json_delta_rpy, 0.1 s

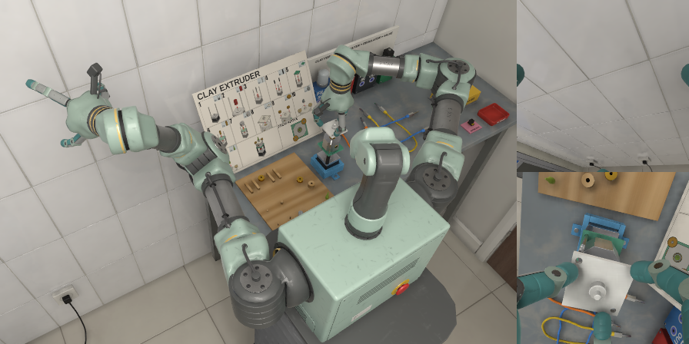R 466 -332 202, 0 0 -100, 96 -30 0, 56, tips 0 -33 146, 31 19 147, -33 19 147. L 572 355 542, 91 24 -35, 25 -97 -2, 142, tips 0 82 147, 71 -41 147, -71 -41 147. Base. Camera -253 419 1236, 52 -35 -78, -54 -84 1

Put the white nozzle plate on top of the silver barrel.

{"right": {"grip": 0.29}, "left": {"position": {"x": 0.0, "y": 0.4, "z": -0.1}}}
